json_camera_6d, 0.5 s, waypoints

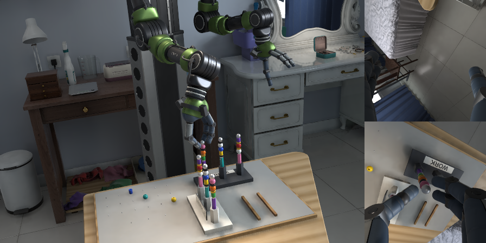R 61 61 1195, 21 86 46, 70 -46 55, 19, tips 0 -19 145, 12 18 147, -12 17 146. L 393 -193 1553, 45 86 -23, -34 40 85, 126, tips 0 75 145, 12 -74 147, -12 -74 147. Base. Camera 670, -9 -93 -37
{"right": {"position": [0.061, 0.061, 1.195], "rotation": [-0.686, -0.207, 0.697, 0.697, -0.461, 0.549], "gripper": 0.019, "thumb": [0.000, -0.019, 0.145], "index": [0.012, 0.018, 0.147], "middle": [-0.012, 0.017, 0.146]}, "left": {"position": [0.393, -0.193, 1.553], "rotation": [-0.827, 0.301, -0.474, -0.341, 0.401, 0.850], "gripper": 0.126, "thumb": [0.000, 0.075, 0.145], "index": [0.012, -0.074, 0.147], "middle": [-0.012, -0.074, 0.147]}, "base": [0.000, 0.000, 0.000]}

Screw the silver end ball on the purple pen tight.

{"right": {"position": [0.063, 0.061, 1.195], "rotation": [-0.959, 0.180, -0.220, -0.270, -0.339, 0.901], "gripper": 0.019, "thumb": [0.000, -0.019, 0.145], "index": [0.012, 0.018, 0.147], "middle": [-0.012, 0.018, 0.147]}, "left": {"position": [0.393, -0.193, 1.553], "rotation": [-0.827, 0.301, -0.474, -0.342, 0.401, 0.850], "gripper": 0.126, "thumb": [0.000, 0.075, 0.145], "index": [0.012, -0.074, 0.147], "middle": [-0.012, -0.074, 0.147]}, "base": [0.000, 0.000, 0.000]}
